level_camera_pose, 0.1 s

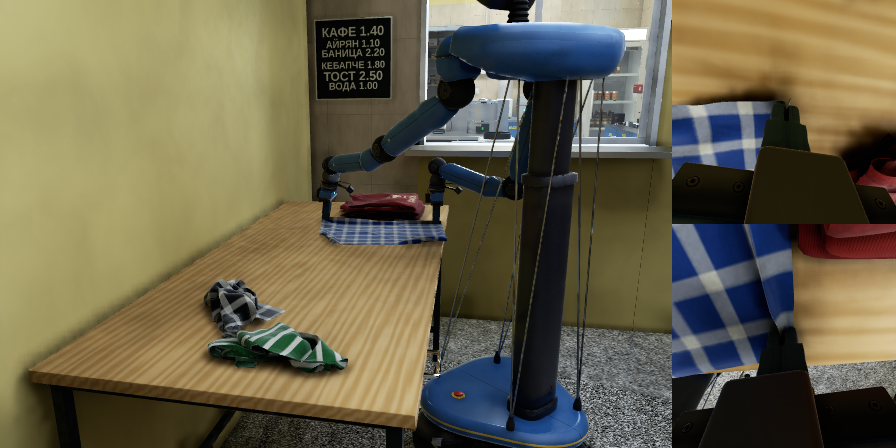R 401 545 2174, 0 100 -1, 14 1 99, 4. L -52 525 2215, -13 98 16, 29 -12 95, 2. Base. Camera 1359, 0 25 97, 100 2 0
R600636793500600499514501599004 L487631804487598516529488595002 B500500500

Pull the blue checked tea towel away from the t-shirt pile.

R600637794500600499514501599006 L487631804487598516529488595000
